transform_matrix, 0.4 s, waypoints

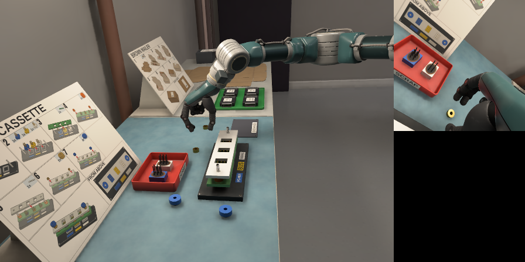R 676 -247 952, -2 0 -100, 100 -7 -2, 39, tips 15 19 125, 24 73 125, 6 73 125, -10 40 66, -21 39 59. Base. Camera 542 588 1325, 16 -90 -42, -99 -13 -9
matrix: 0.069 0.997 -0.017 0.676 0.998 -0.069 0.001 -0.247 0.000 -0.017 -1.000 0.952; gripper: 0.039; thumb: 0.015 0.019 0.125; index: 0.024 0.073 0.125; middle: 0.006 0.073 0.125; ring: -0.010 0.040 0.066; little: -0.021 0.039 0.059
base: 0.000 0.000 0.000

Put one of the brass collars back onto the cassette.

matrix: 0.069 0.998 -0.005 0.702 0.998 -0.069 -0.001 -0.278 -0.002 -0.005 -1.000 0.894; gripper: 0.026; thumb: 0.015 0.027 0.124; index: 0.024 0.067 0.124; middle: 0.006 0.067 0.124; little: -0.021 0.040 0.058
